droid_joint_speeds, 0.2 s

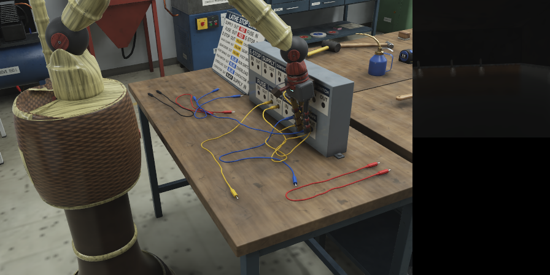R joints 27 43 27 67 10 34 -34, 699 -316 81, 19 1 -98, -1 -100 -1, 11. Torso joints 353. Base. Camera -33 -1325 716, 31 82 -47, 92 -38 -7

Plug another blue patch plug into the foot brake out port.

[0.01, -0.04, 0.02, 0.05, -0.04, -0.01, 0.02, 1.00, 0.000, 0.000, 0.000, 0.00]
